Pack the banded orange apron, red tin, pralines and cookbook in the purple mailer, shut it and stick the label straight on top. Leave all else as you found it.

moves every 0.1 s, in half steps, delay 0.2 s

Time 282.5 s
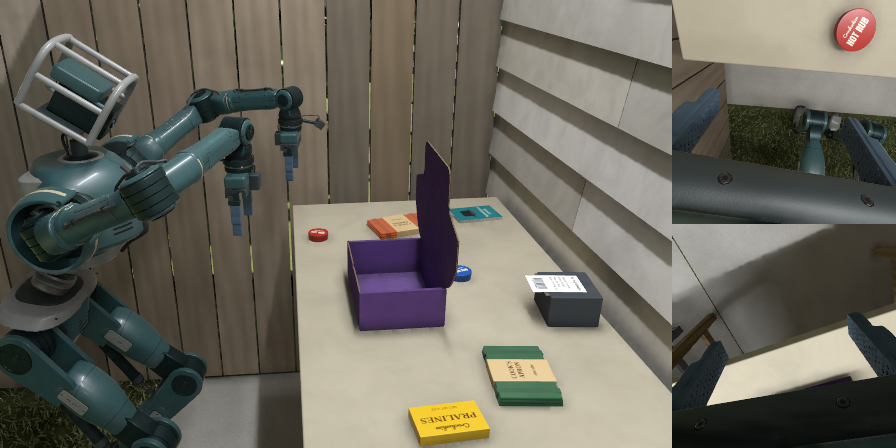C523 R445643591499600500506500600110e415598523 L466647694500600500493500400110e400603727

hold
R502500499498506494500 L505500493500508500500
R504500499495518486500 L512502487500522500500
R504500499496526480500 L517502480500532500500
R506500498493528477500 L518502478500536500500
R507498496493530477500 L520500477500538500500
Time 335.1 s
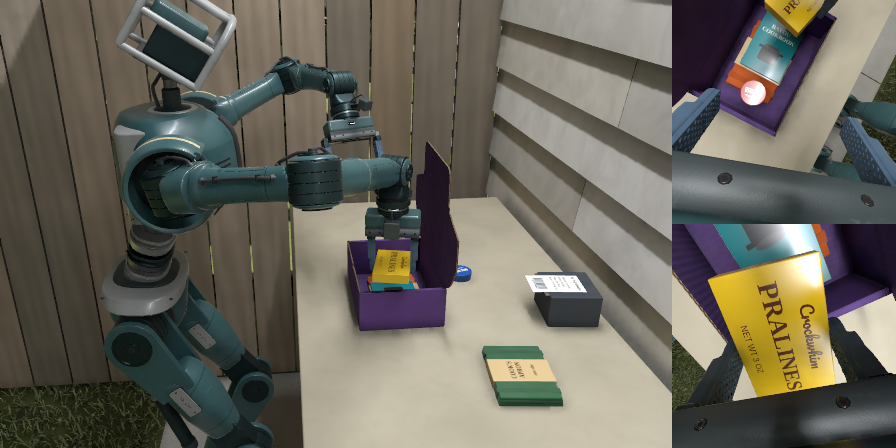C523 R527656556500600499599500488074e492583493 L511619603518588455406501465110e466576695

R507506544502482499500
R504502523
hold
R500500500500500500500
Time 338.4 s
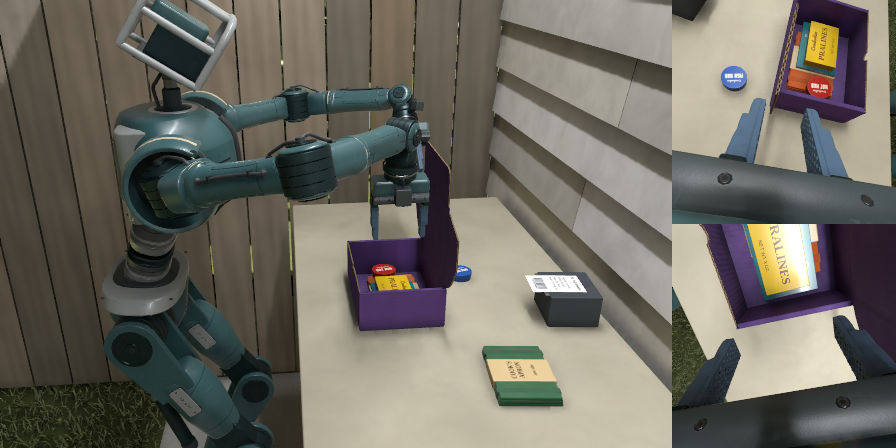C523 R530636554500600507600500509086e487577487 L547628638507569428400499490034e470597695

R573466441518500503500 L500500500500500500500
R588494457517500501500
R591514470514500501500 L502500499
R573520481510500499500
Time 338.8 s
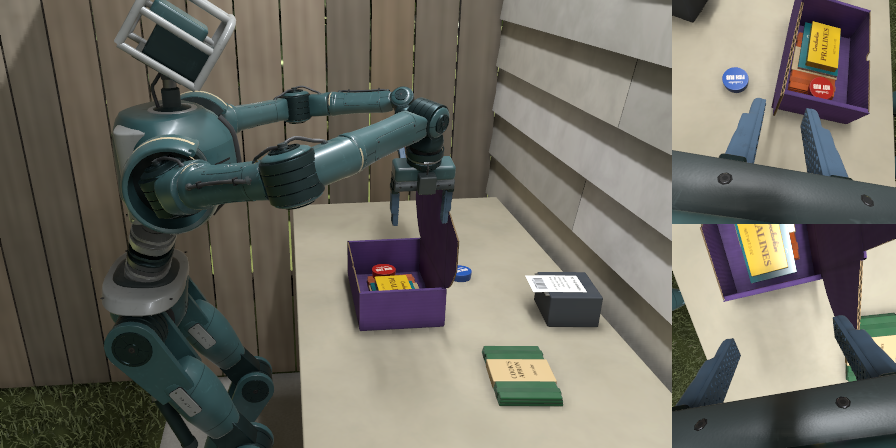C523 R541622538498598521600500509086e483578482 L548629638507568427400500491034e471597694

R549516489507500499500
R526508496
hold
hold
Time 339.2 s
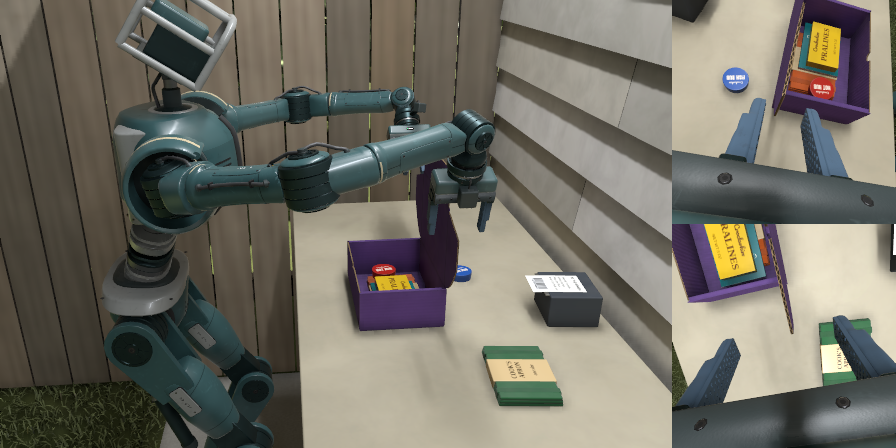C523 R556625533497595530600500509086e489582489 L548629637506568427400500491034e471597694

hold
R500524506500500500460e499502498 L504514483500500500494
R499546514500500500460 L509528468
R499556517500500500460 L508538458500502500500
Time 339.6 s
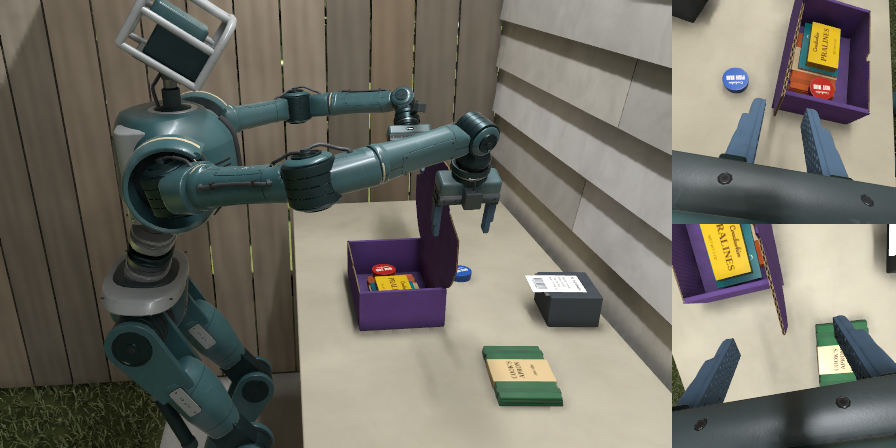C523 R557625533497595530600500509086e490582490 L548629637506568427400500491034e471597694

R499554517500500500460 L507540459
R499550514499502498461 L504536462
R499542514 L502530469
R499524508500500500500 L501518480
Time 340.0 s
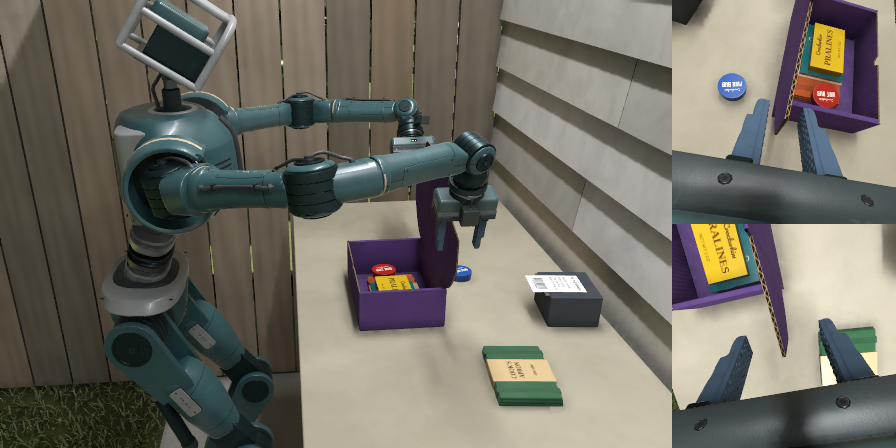C523 R557635536497595530600500509057e490585489 L550636630506568427400500492028e474601691

R500508503
R500500500
hold
R500500500500500500472 L500500500500500500472
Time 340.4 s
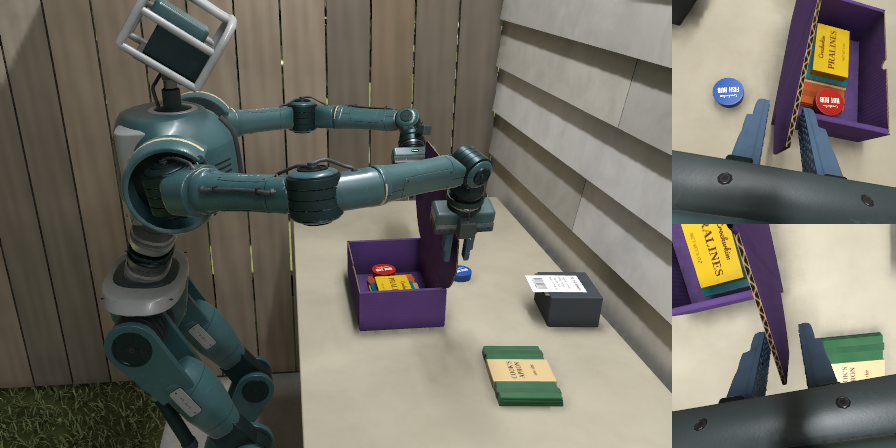C523 R557641538498595530600500508028e491588490 L550640625506568427400500492028e475603689

hold
hold
hold
hold
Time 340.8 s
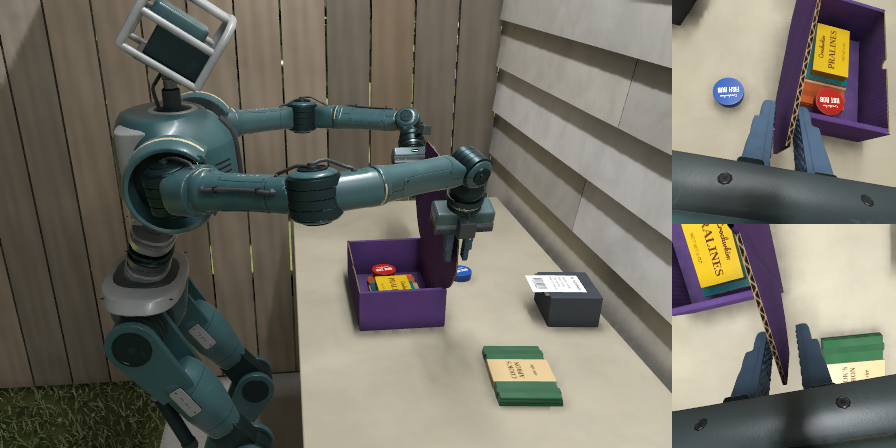C523 R557641538498595530600500508018e491588490 L550640625506568427400500492013e475603689

hold
hold
hold
R494500500502514499500 L496500498500484500500
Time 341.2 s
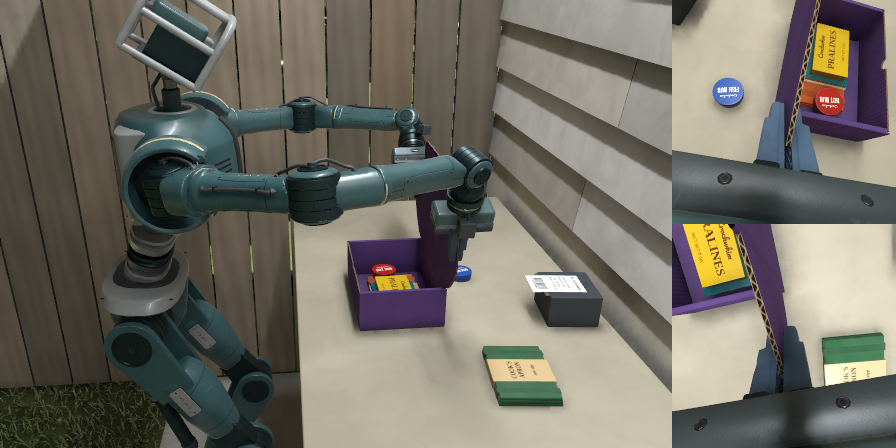C523 R556641538497595530600501509003e491588490 L550640625506568427400500492002e475603689

R487500501502530499500 L490500498502470499500e465490542
R481500503502536499500 L483500496500464500500e460484546
R481500503502538499500 L485500495500462500500
R480500504502538499500 L486500493501462502500
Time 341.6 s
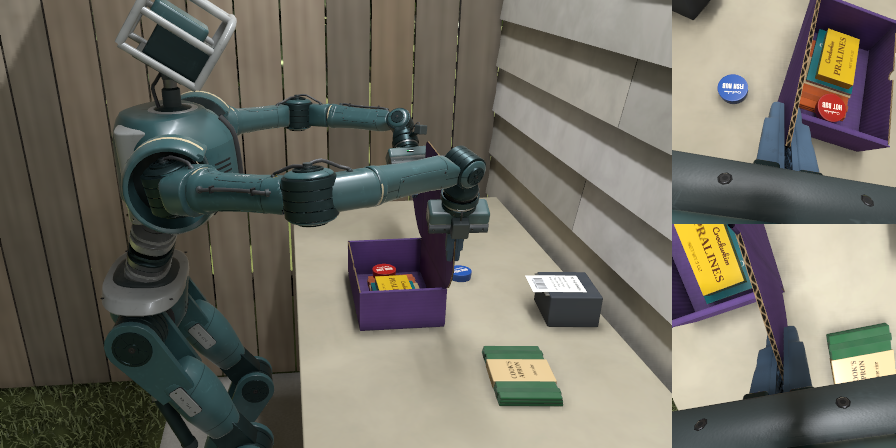C523 R555641538501595530600500495002e489587487 L549640625517568428402501478002e472602694

R481500506502540499500 L488500492501462502500
R481500506503540500500 L488500492501460502500
R483500507503538500500 L486500491501460502500
R482500510502538499500 L489500491501462502500e490458506
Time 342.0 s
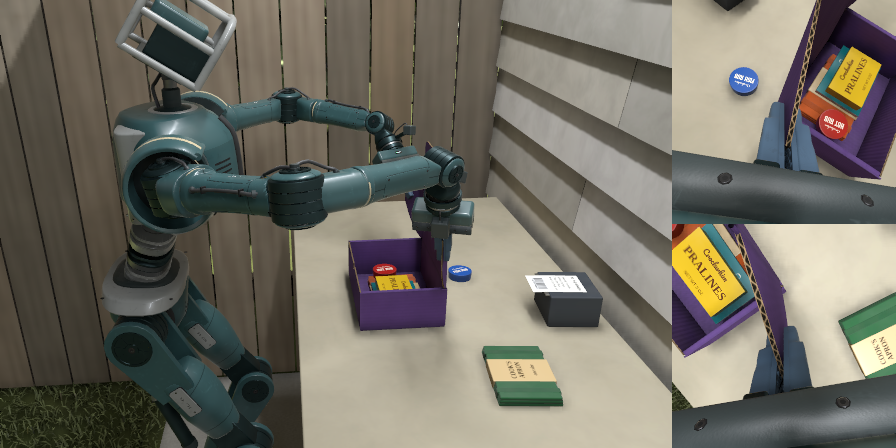C523 R551641539510595528595499467002e484586481 L545640624536567436413501451002e464599701

R482500510500540500500 L489500491501462502500
R484500512500540500500 L489498488503462503500
R484500512500540500500 L489500488501462504500
R485500513500538500500 L491500487500462503500
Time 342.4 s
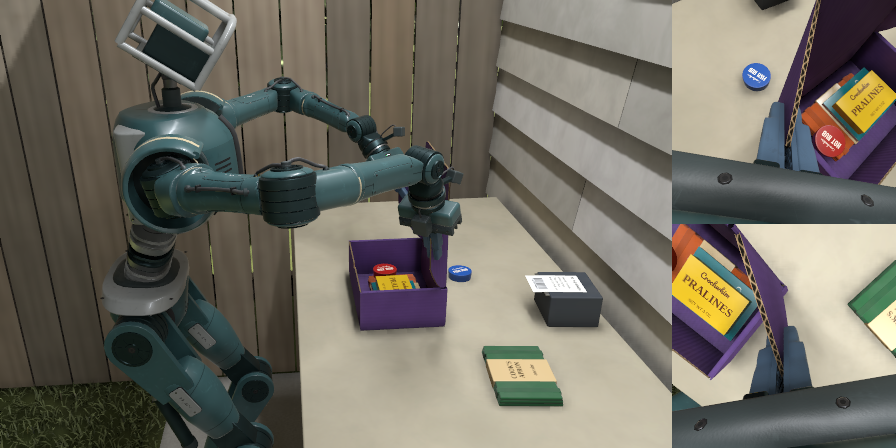C523 R547641541518595524581499442002e482584478 L543640622553567449430501429002e461591703

R486500515500538500500e500482506 L492500485501460502500
R489500515500538500500e502482509 L495500486501460502500
R488500516500540500500e504484510 L495498486501460502500
R489500518499540498500e506484513 L495498486500462500500
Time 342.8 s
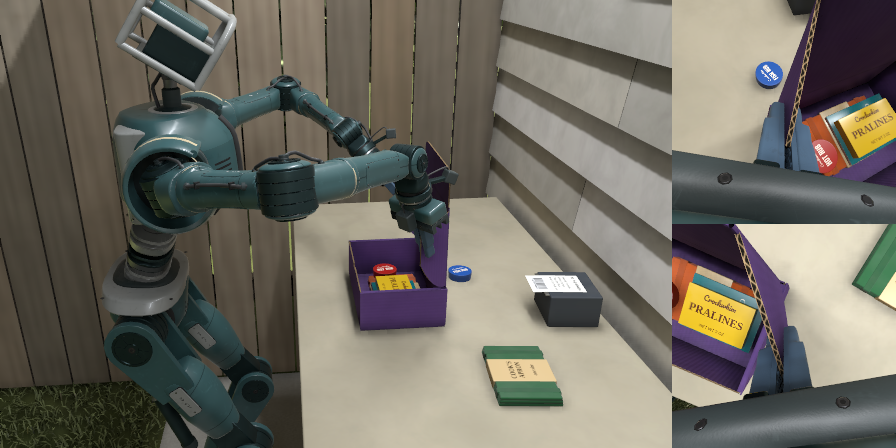C523 R544641544524595519562500421002e481581478 L541640619565568466453500412002e464589701

R489502518500538497500e508486515 L494500484500462500500
R489502518502538496500 L494500484499462498500
R489504518502538493500 L491502484499462496500
R486506518501536489500 L490506485499464490500
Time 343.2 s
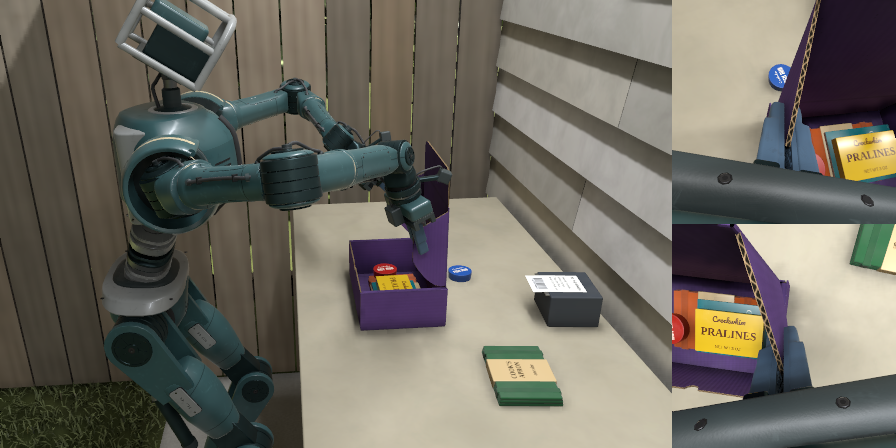C523 R542641547529595512540500408002e482578481 L539640616572567483476500403002e471590694

R483510515502534485500 L487508485498466486500e536510450
R481516512504530478500 L482512486498470480500
R478522509505524472500 L479516489500478473500
R476528503503516468500 L476520491502486469500
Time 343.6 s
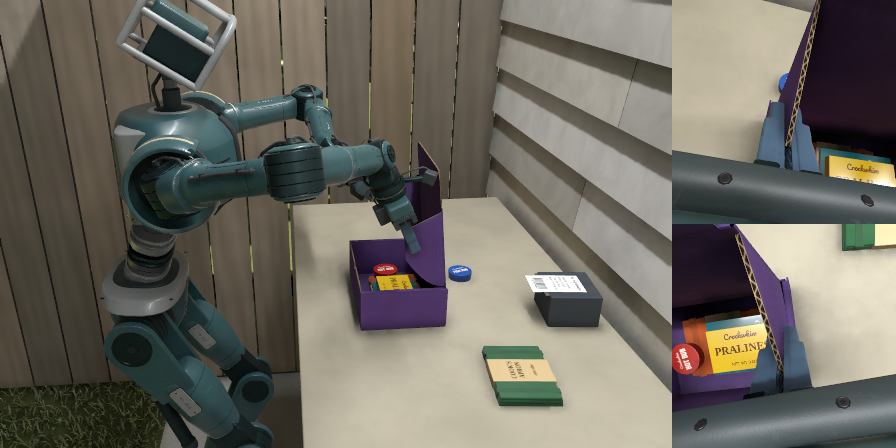C523 R538643551540592504511500401002e484576483 L537642613580560505507500400002e479593684

R476532500502508466500 L475524496502492466500
R476534494501502465500e503516497 L475526498506500465500e512534474
R478534493499496466500e503532492 L476524500508504466500e508532479
R482532492498494470500e504542489 L480522502509506471500e505528482
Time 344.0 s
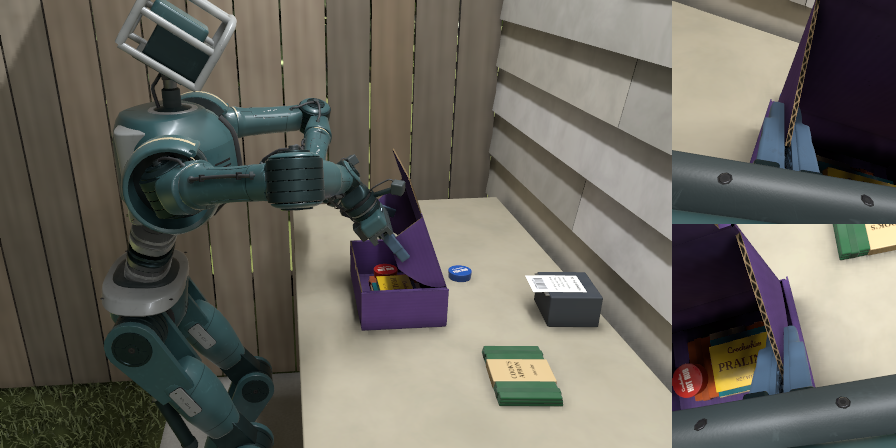C523 R534647552560580503503501400003e484579482 L533646611591541513515497401002e484601676

R486528491497492476500e502540490 L486520502510506475500e507522486
R492518494497494487500e500524497 L491512502507504486500
Re501506502
hold
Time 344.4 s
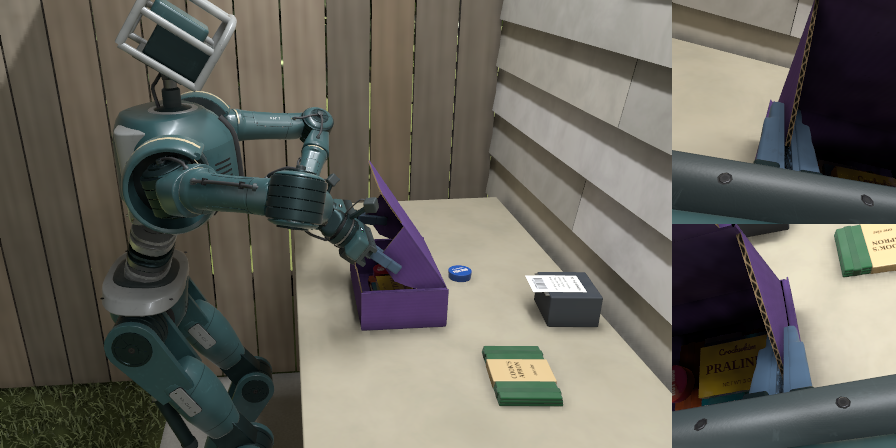C523 R530653551578562507508500400002e484586480 L528651611598516509509499400002e485606672

R499506498
R499506498501502502540
R497504497500502503540
R499500498498500501540
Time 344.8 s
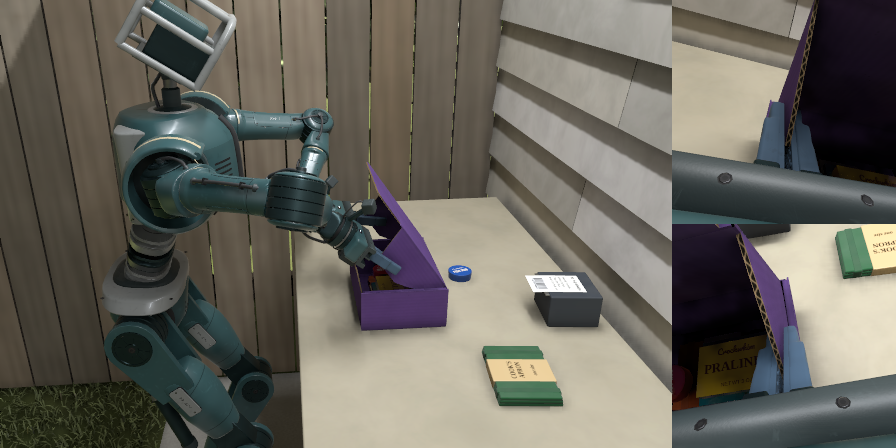C523 R530653551579561507509500400002e484587480 L528651611598516509509499400002e485607672

R497496500500500500540 L500500500502500499500
R494494500500500500540
R479480497498500501535
R465460494496496501500
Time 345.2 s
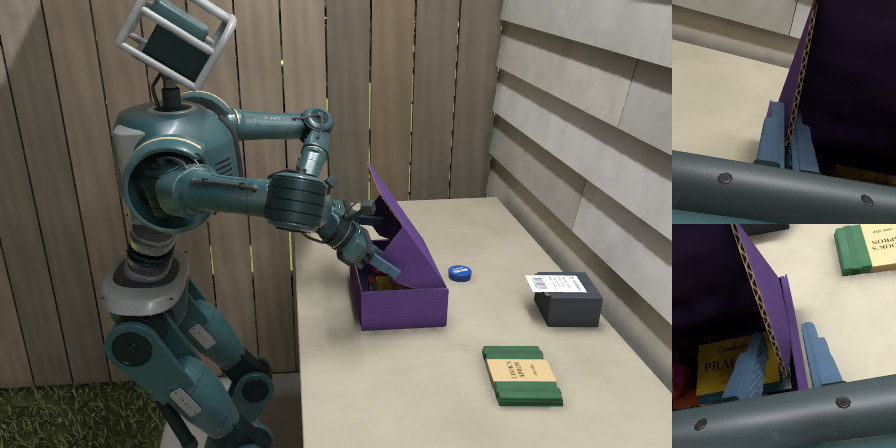C523 R529653551578562506508500400037e484587480 L528651611598517509509499400002e485607673

R470440484491486505500
R487428477484476509500e436446452
R506426471480470510500e428448452
R519430467478468511500e429474450
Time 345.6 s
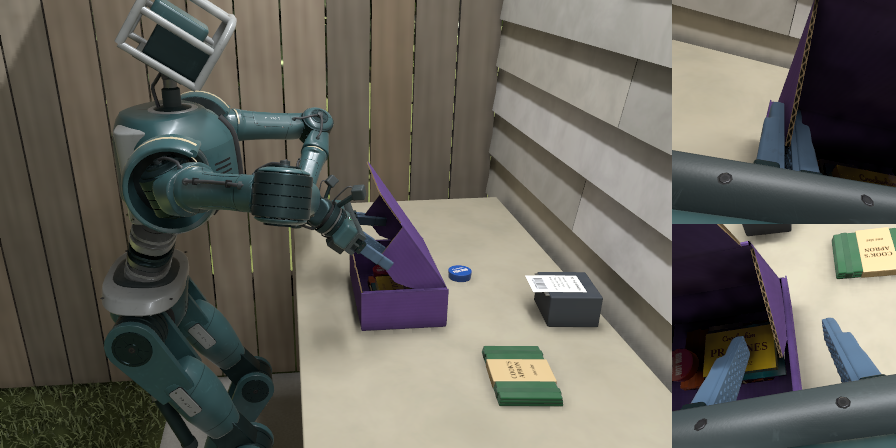C523 R524646549577563508513497401068e479583475 L528651611598517508509499400002e485607673

R526434463479468513500e439494458
R529436464481468512500
R531438465480468510500
R530438468480468510500
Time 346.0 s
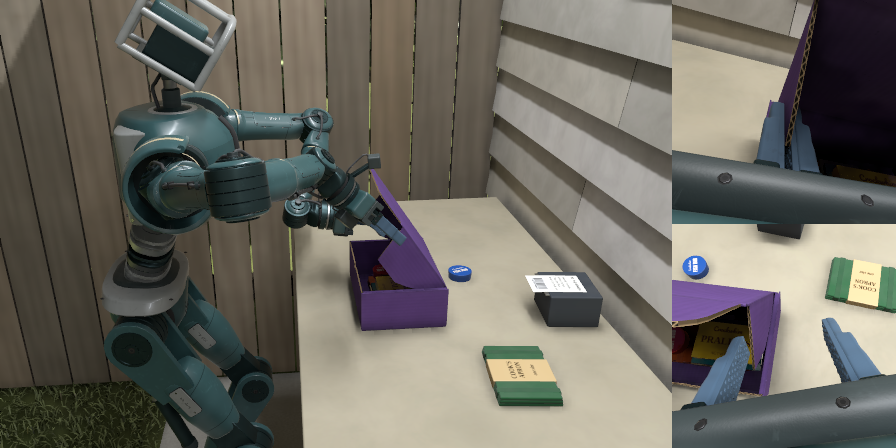C523 R527629541568572515538483409067e465576465 L528651611598516509509499400002e485607673

R527444476478468511500
R525448486478468511500
R524454500478468511500
R523458511478468509500
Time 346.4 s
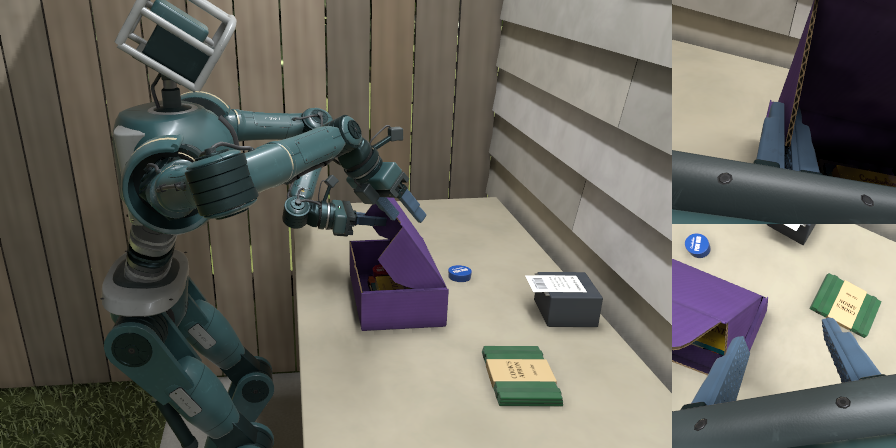C523 R534616535557580518560474424067e460573463 L528651611598516509509499400002e485607673

R521466527478468509500
R519472539480468510500e539458551
R516480555478468511500
R516484566478470511500
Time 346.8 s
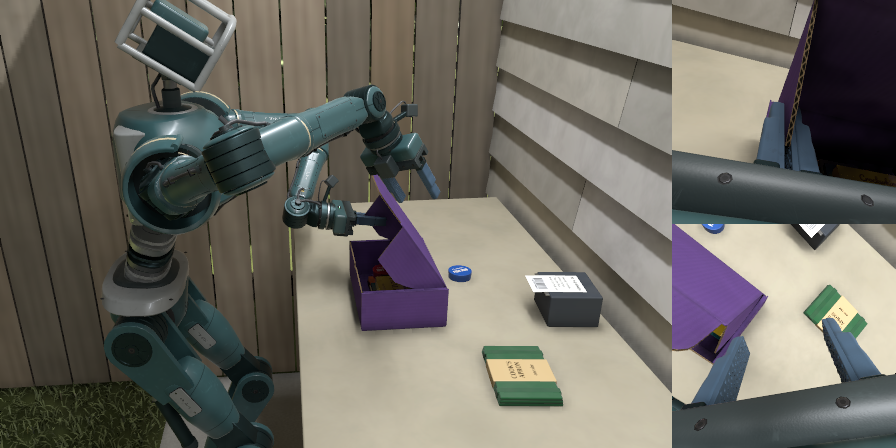C523 R538608539547587518578469445067e465567470 L528651611598516509509499400002e485607673

R515488575480470510500
R514490576480468510500
R506496577480468510500
R502504578480468510500
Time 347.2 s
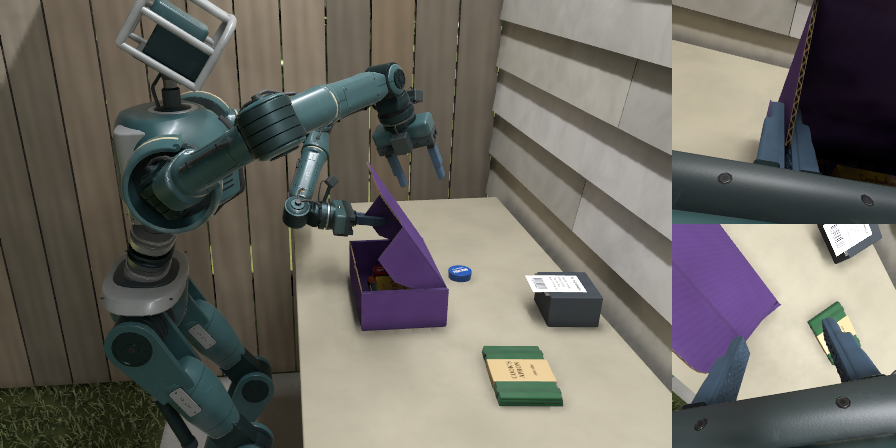C523 R542605553536593513590470470067e476559485 L528651611598516509509499400002e485607673

R492512576478470509500e530486583
R481522570480472510500e525490577
R471532552484476509500
R463540530491484508500
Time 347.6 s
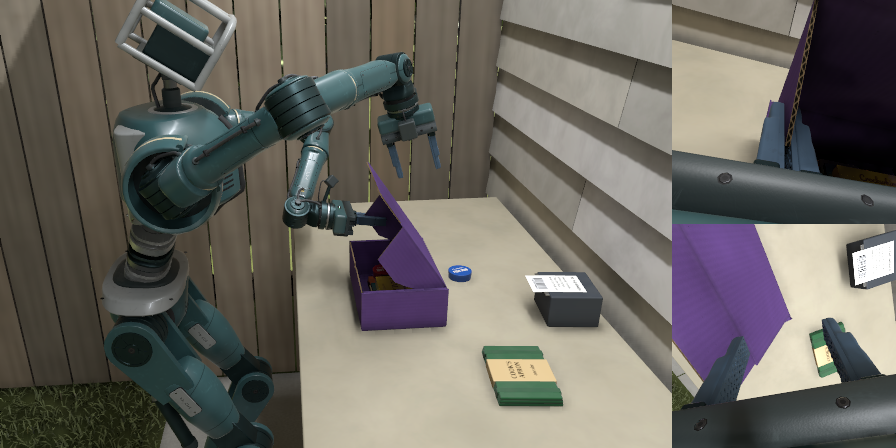C523 R541606570526596505597474497067e484556503 L528651611598516509509499400002e485607673

R454544511497494508500
R452544500499500508500
R459552496499500511500
R468562497499500514500
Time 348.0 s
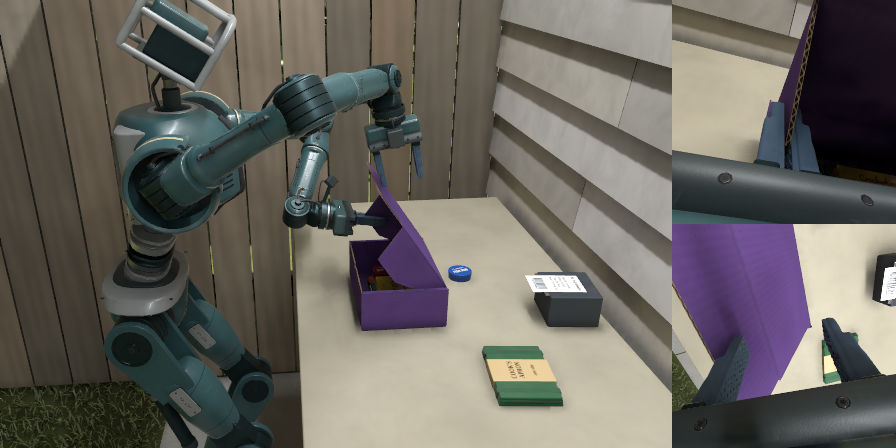C523 R532614576519598502598481507067e487556509 L528651611598516508509499400002e485607673

R478570496499500517500
R486572496499500517500
R502568499497500518500e520532514
R514564501499500520500
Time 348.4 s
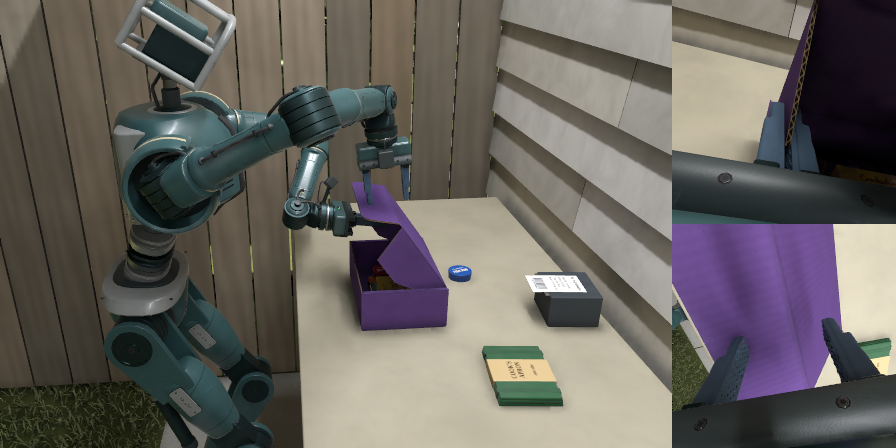C523 R526626575509600501599491508067e489561507 L528651611598515508509499400002e485607672

R525556502499500520500
R525544502499500520500
R518526500499500511500
R510512499500500503500
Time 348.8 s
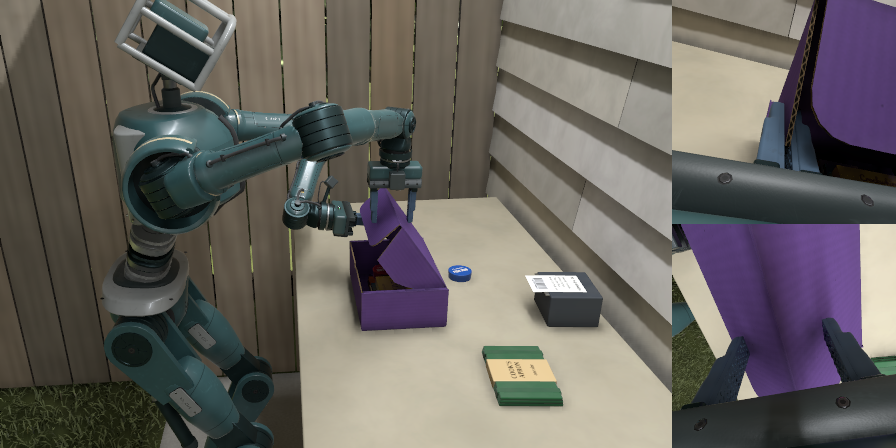C523 R529637575493600500599507508068e494568511 L528651611598516508509499400002e485607672

hold
hold
L500500500502498499523
hold
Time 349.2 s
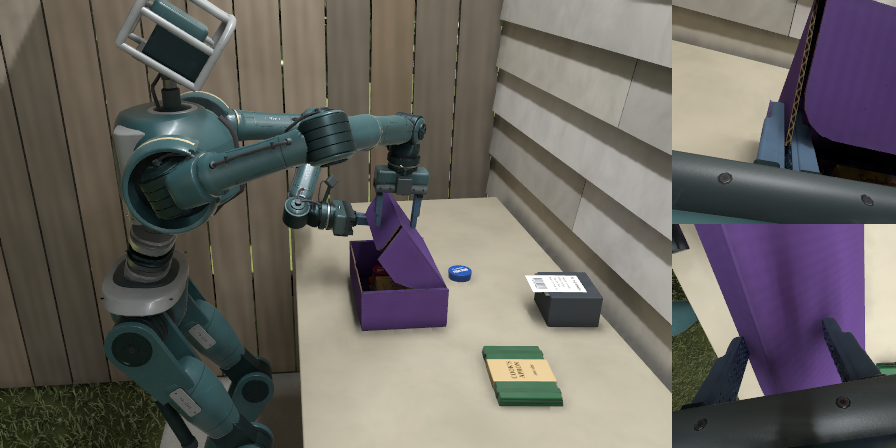C523 R530639576489599500599511508068e496572514 L528651611598516508509499400002e485607673

hold
hold
hold
hold
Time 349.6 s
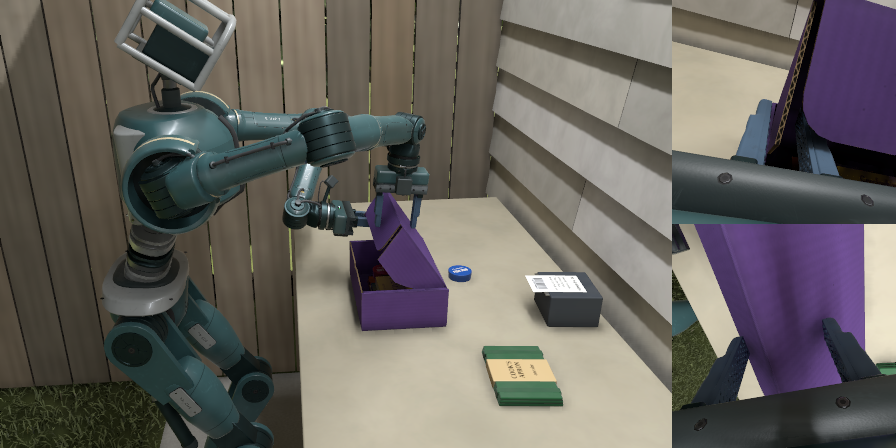C523 R530639576489599500599511508068e496572514 L528651611598515509509500400026e485607672

L497500500
L476502497
L451504495e496528501
L426508498e485558510
L419508510e472574522
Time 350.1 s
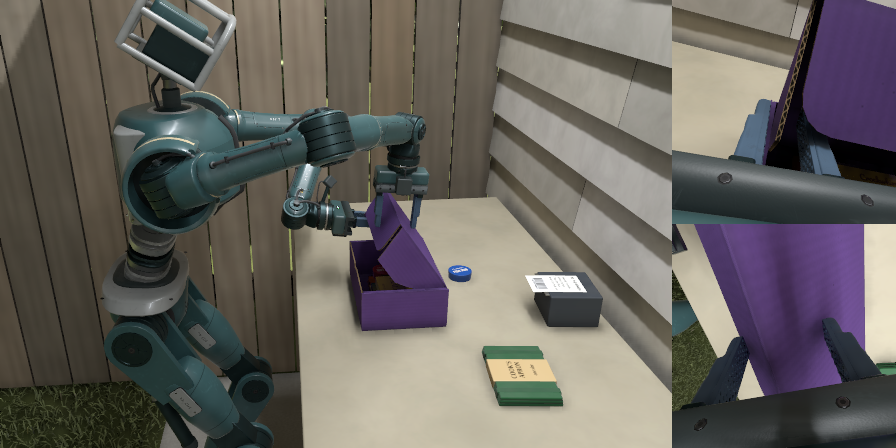C523 R530639576489599500599511508068e496572514 L526651611598515509510500400025e485608672

L438504544e451562562
R502504499499500496500 L468500576e430534599
R495516497500500484500 L499502581e423514603
R486528496502502472500 L520504565e431504579
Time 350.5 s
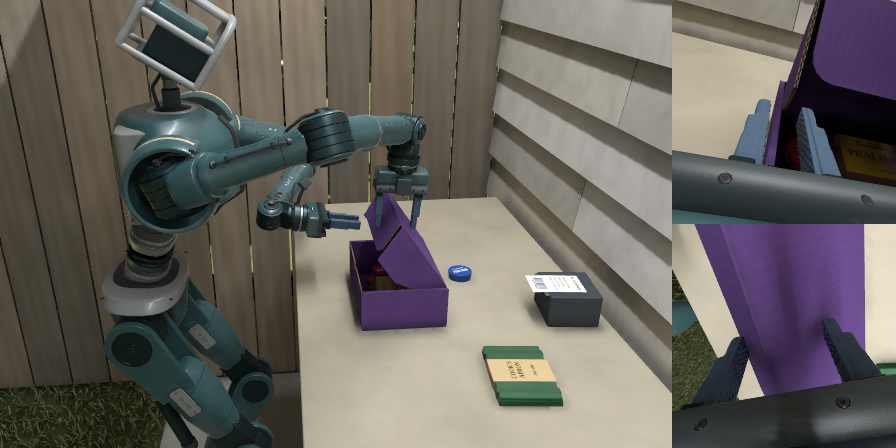C523 R530639575489599500599511508068e496572514 L511652614598516509509500400025e479621678

R479536494502502463500 L529506533e462500542
R479540494502500460500 L531506505
R479542494502500460500 L522504494
R481544493502500463500
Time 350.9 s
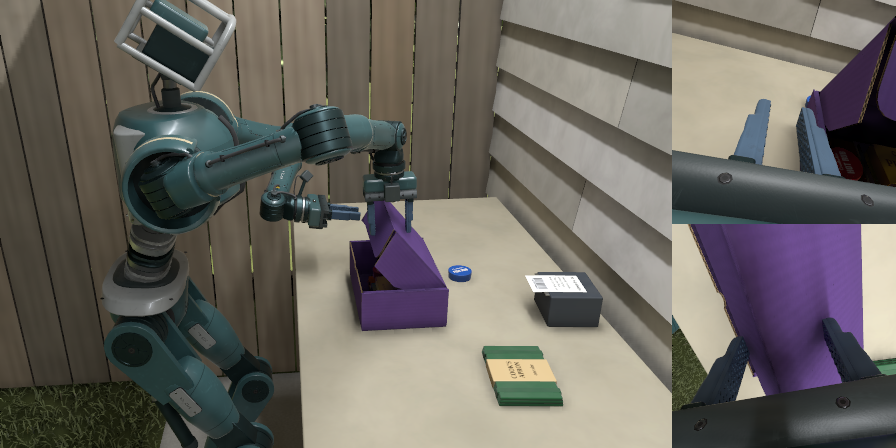C523 R527644575507600500600493507068e493569509 L513653628598516509509499400025e465622695

R485544495502500463500
R488544495501500467500
R489538496
R489530496500500506500
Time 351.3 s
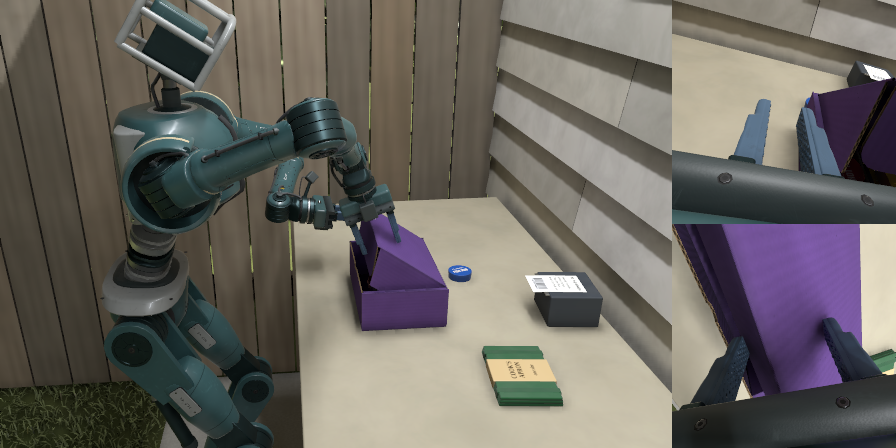C523 R522652575535594503593465507069e492566508 L516653627598515509509499400025e466622694

R489522496500502524500
R490516498496502535500
R493512498495500539500
R492514499496500541500
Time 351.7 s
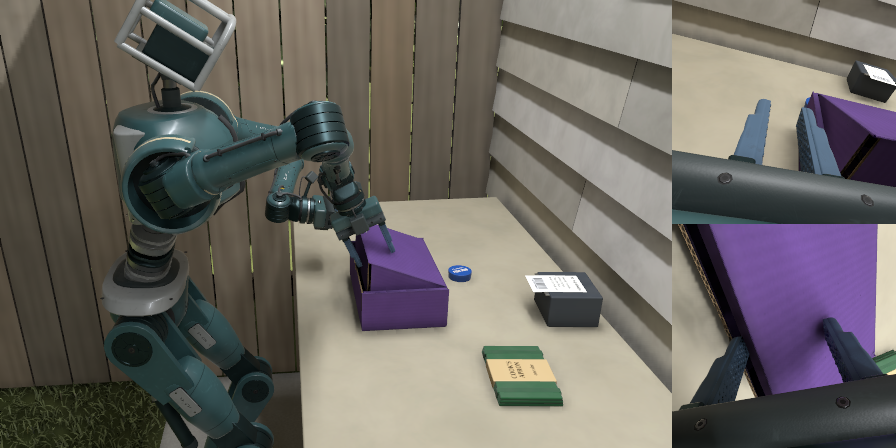C523 R519658575536593504593464507069e493568509 L516653627598516509509499400025e466622694

R492520499498502540500e512530505
R492522499499502538500e514532509
R492522499498500534500
R494520500498500528500
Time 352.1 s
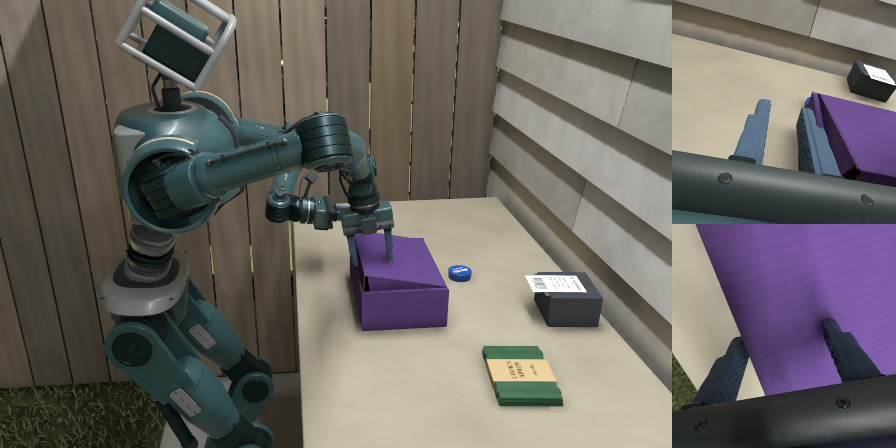C523 R518661574509600501599491508068e495572509 L516653627598516509509499400025e466622694

R496514501
R497502500500500506500
R497478500
R500456500
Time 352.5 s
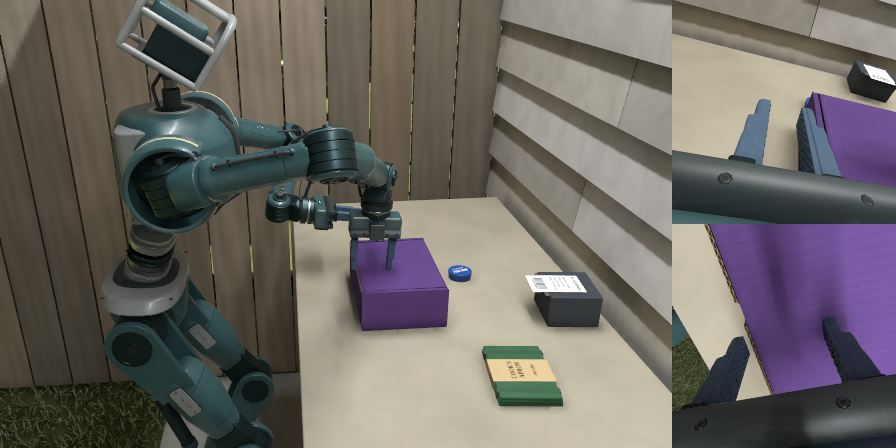C523 R517664574491600500599509507068e497578511 L516653627598516509509499400025e466622694

R501446502
R500452500
R498470501
hold
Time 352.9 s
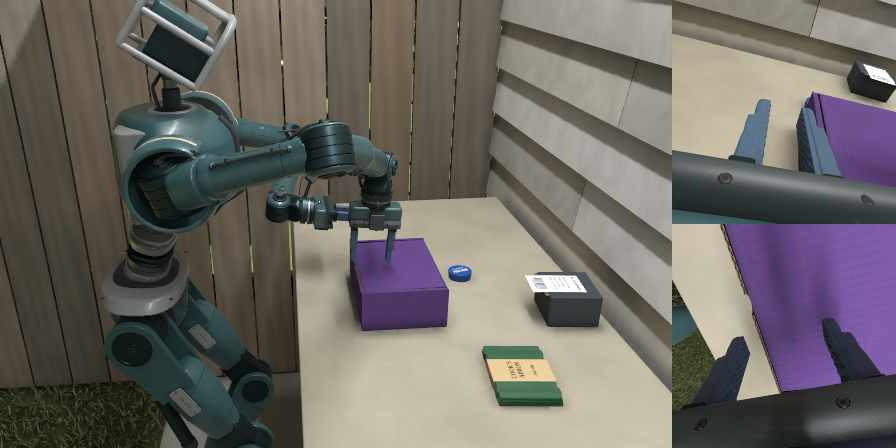C523 R516658574491600499599509507067e496575509 L516653627598516509509499400025e466622694

hold
hold
R530500492501500489464 L510496496501502513474
R561500481500502476500 L519494491501504528500
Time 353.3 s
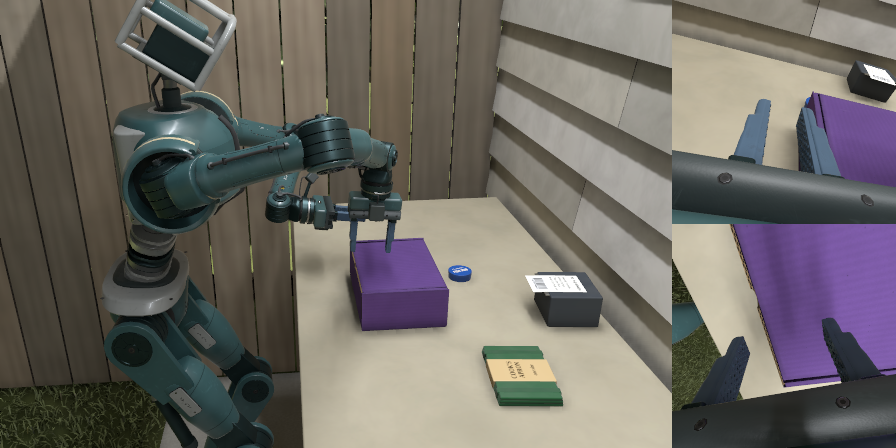C523 R516653574491600499599509508067e495573509 L516653627598516509509499400025e466622694

R580498475501504467500 L525490489501504534500
R585498476499504463500e492484494 L523490490499504535500
R588496476501502462500 L523490490499504535500
R586496477500502460500 L522490491501504537500e513456499
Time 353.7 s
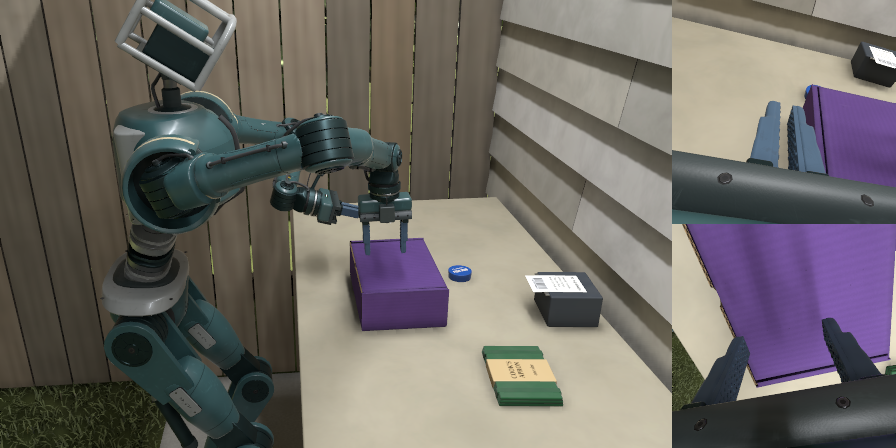C523 R527653571505600500600495506067e494572507 L519652625595531507507501400004e467618695

R586498477501502462500 L520490490501504537500e513456499
R586500483501502462500 L520490490499504535500e513458494
R586502486501502462500e509524498 L520492490499504535500
R586506491501502462500e513536499 L520490490501504537500
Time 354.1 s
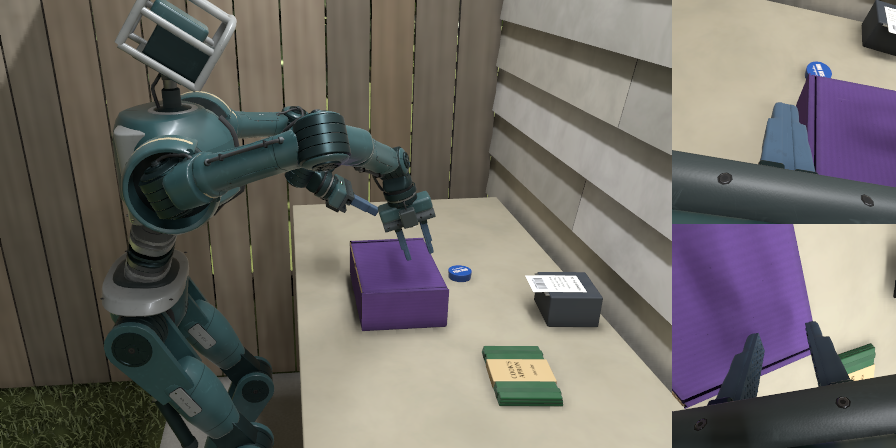C523 R545653566533595500594467504035e493571507 L524650623584555505504503400000e469609695

R587508493501504462500e515540508 L519490488501504537500
R585510497500504460500e515548508 L518490490501504537500
R584512501501502462500e517552517 L517488493499504538500
R585514503501502462500 L519486491498504537500
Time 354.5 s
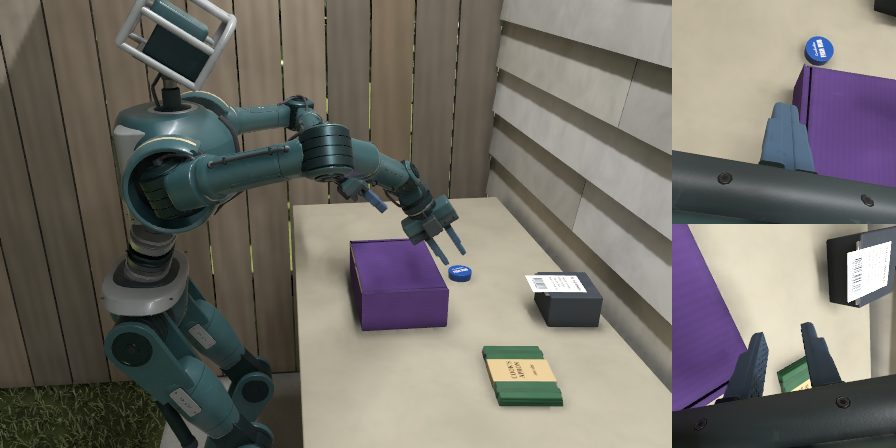C523 R564654564557582499582443502031e496577507 L528648621567575503500504400000e472601693

R585514505501502462500 L518488490499504535500
R580514507501504462500 L516488491499504535500
R566512506501502467500 L515486490499504535500
R551510506502502475500 L516486491501504537500
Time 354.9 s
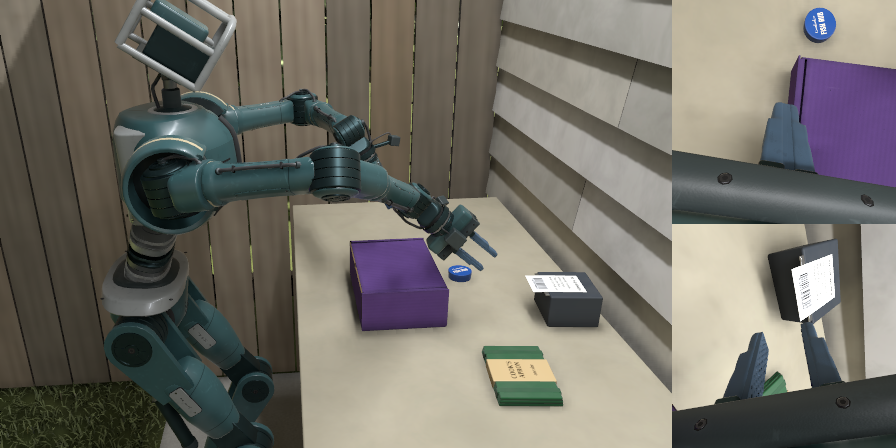C523 R582657564578563498563422500031e499587512 L532645619544590501496503400000e477597688

R530504503501500486500 L518484490501504537500
L516484491501504534500
L513484491501504531500
L512488492500504527500
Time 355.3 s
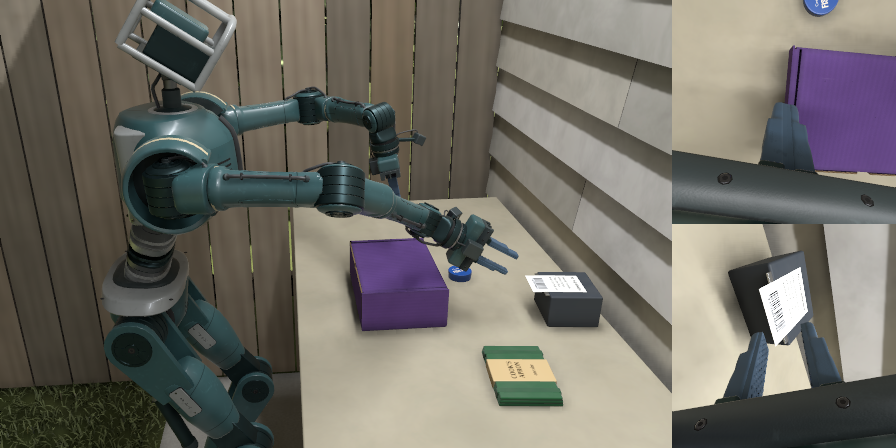C523 R593659565588548498548412499031e501596518 L536642617519598500492501400000e482595679

L507494496500502516500
L503498500
hold
hold
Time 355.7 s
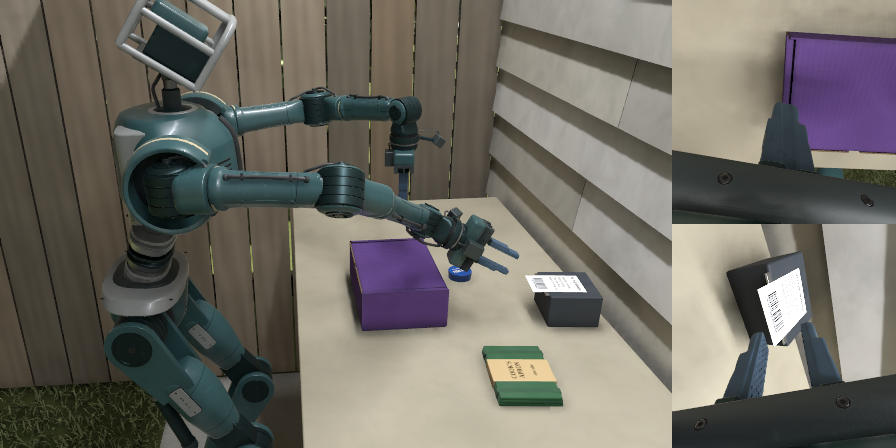C523 R594659565588548498548412499031e501596518 L539639616500600500490500401000e486593670

R510520496500502500500
R522540494
R529548496500502497500
R531538496500502497500
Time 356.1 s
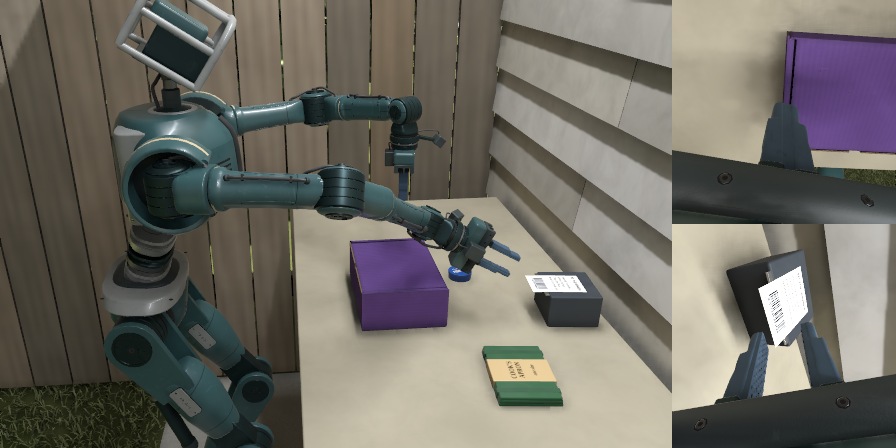C523 R594660565588547497547412498031e501598519 L539639616500600500490500401000e486593670

R533520498
R534504499
R533494501
R528490499
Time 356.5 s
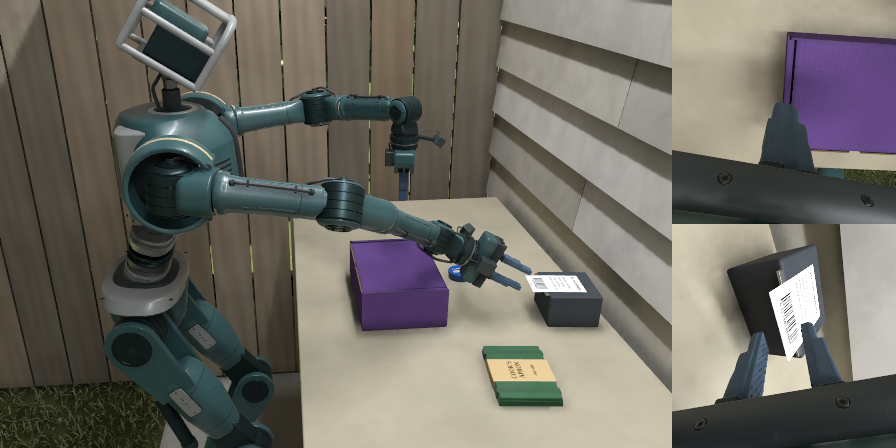C523 R601668563588547496547412498031e501606525 L539639616500600500490500401000e486593670

R517494498
hold
hold
hold
